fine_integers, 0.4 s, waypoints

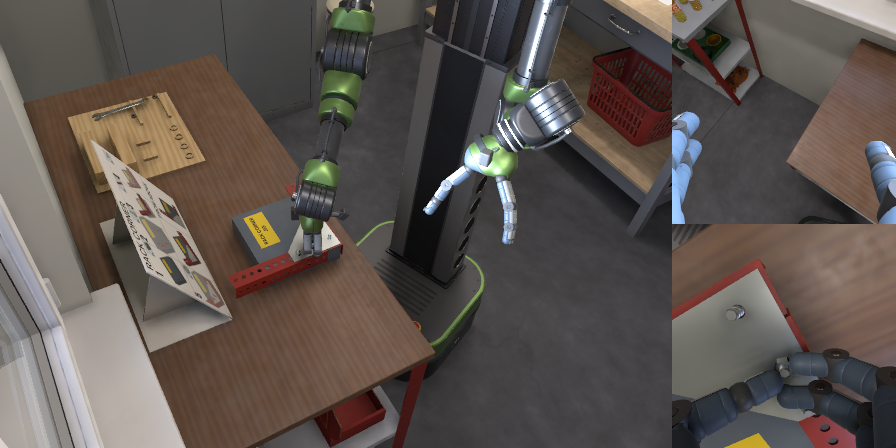R 517 -18 66, 1 1 -100, 70 71 2, 0, tips 0 -10 128, 12 13 131, -12 2 128. L 511 338 412, 62 16 -77, 12 -99 -11, 126, tips 0 75 145, 12 -74 147, -12 -74 147. Base. Camera 1267 600 1229, -54 -39 -74, -63 78 4
51668,-1797,6607,11894,28992,259,0,0,-951,12839,1152,1258,13128,-1151,177,12756,51088,33832,41197,-28224,-1213,-10067,12610,0,7518,14543,1151,-7408,14653,-1152,-7408,14653,0,0,0

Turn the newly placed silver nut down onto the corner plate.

51629,-1997,6590,13726,28257,50,839,0,-1459,12836,1152,1755,13131,-1151,673,12756,51163,33797,41192,-28222,-1211,-10066,12610,0,7520,14542,1152,-7410,14652,-1151,-7410,14652,7,4,6
